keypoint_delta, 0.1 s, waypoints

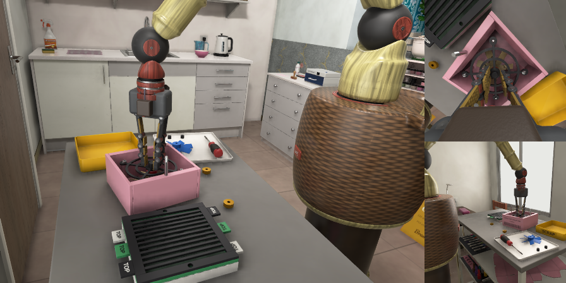R -133 341 699, 0 100 -1, -98 0 19, 25. Camera 434, 3 37 93, 100 -7 0

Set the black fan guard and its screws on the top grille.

R500498498486501505513501500
